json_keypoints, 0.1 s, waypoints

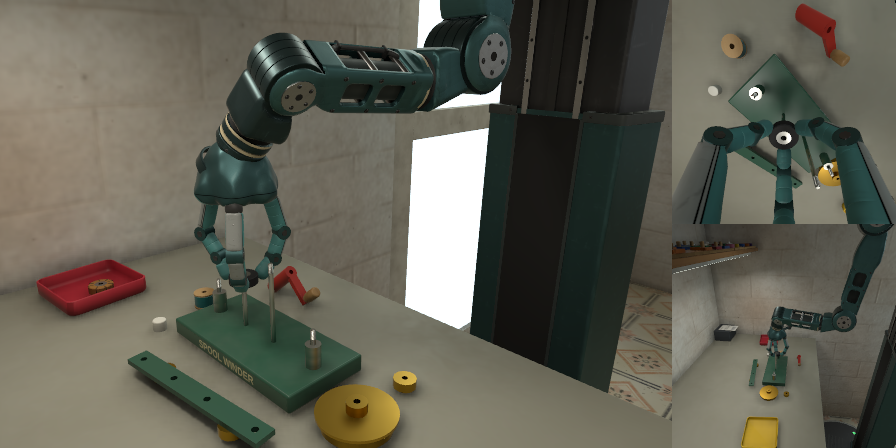R 420 -53 97, -1 0 -100, -52 86 0, 31, tips 0 -24 152, 20 12 152, -21 12 152. Base. Camera 628 484 340, -51 -80 -31, -84 54 0
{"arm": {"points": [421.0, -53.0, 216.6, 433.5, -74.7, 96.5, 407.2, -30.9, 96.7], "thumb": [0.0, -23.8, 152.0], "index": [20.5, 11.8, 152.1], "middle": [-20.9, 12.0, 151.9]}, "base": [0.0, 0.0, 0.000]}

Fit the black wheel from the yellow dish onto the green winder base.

{"arm": {"points": [420.5, -52.4, 201.6, 429.7, -68.3, 81.7, 411.0, -37.3, 81.6], "thumb": [0.0, -17.6, 149.7], "index": [12.2, 5.7, 148.7], "middle": [-11.8, 9.0, 149.0]}}
